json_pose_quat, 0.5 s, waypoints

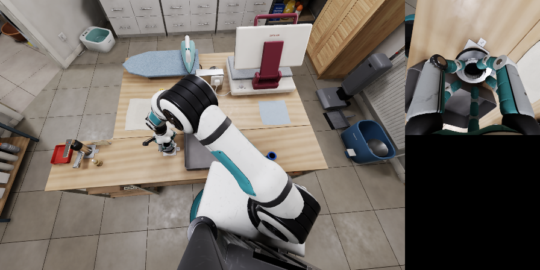R 283 505 127, 0 0 -100, 100 -2 0, 54, tips 0 -36 145, 30 -16 145, 25 24 145, -16 31 146, -35 -5 145. Base. Head 17 65. Camera -1 209 1008, 40 12 -91, 29 -96 0
{"arm": {"position": [0.283, 0.505, 0.127], "rotation": [0.002, 0.716, 0.698, -0.001], "gripper": 0.054, "thumb": [0.000, -0.036, 0.145], "index": [0.030, -0.016, 0.145], "middle": [0.025, 0.024, 0.145], "ring": [-0.016, 0.031, 0.146], "little": [-0.035, -0.005, 0.145]}, "base": [0.000, 0.000, 0.000], "head": [0.290, 1.141]}

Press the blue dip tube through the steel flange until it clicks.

{"arm": {"position": [0.383, 0.331, 0.144], "gripper": 0.080, "thumb": [0.000, -0.048, 0.147], "index": [0.045, -0.015, 0.146], "middle": [0.029, 0.039, 0.146], "ring": [-0.028, 0.039, 0.146], "little": [-0.046, -0.014, 0.146]}}
